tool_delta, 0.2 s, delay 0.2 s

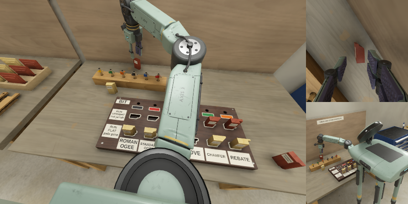R -105 358 656, -5 99 16, 66 -9 74, 39. Base. Head 9 52. Camera 471, 0 78 62, 100 0 0

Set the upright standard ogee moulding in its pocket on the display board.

R500501510500499496500 B500500500
